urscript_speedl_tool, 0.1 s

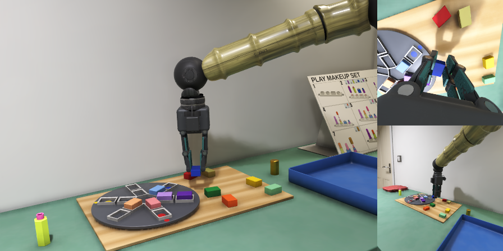R 5 288 924, 1 100 -1, 100 -1 -8, 23. Camera 371, -1 20 98, 100 5 0

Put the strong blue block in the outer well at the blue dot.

speedl(in_tool([-0.009, -0.105, 0.005, 0.01, 0.03, 0.69]), a=5)
rq_move(224)
